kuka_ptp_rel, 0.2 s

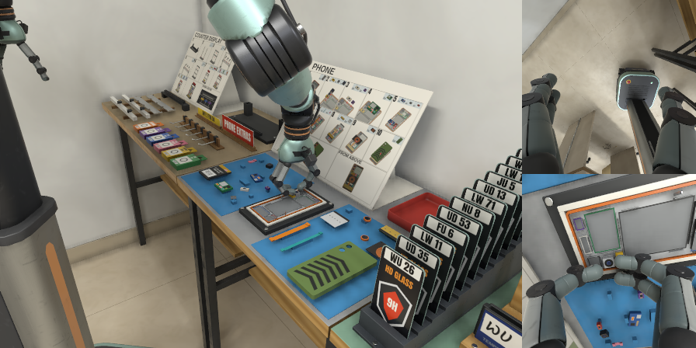R joints -19 36 84 37 -66 -126, 292 -465 802, 0 -1 -100, -53 84 -1, 13, tips 0 -16 130, 12 14 131, -12 14 130. L joints 14 20 103 21 -115 95, 469 332 1028, 0 0 -100, 0 -100 0, 126, tips 0 75 145, 12 -74 147, -12 -74 147. Torso joints 890. Base. Camera -541 -486 1283, 88 11 -46, 12 -99 0

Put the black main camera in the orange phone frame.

R: PTP_REL {A1 1.64, A2 -0.80, A3 0.38, A4 -0.99, A5 -1.97, A6 -1.41}
R: GRIP(11.7)
R: SET_thumb({thumb_x 0.0, thumb_y 1.2, thumb_z -1.0})
L: PTP_REL {A1 0.04, A2 0.00, A3 -0.08, A4 0.00, A5 0.02, A6 -0.03}
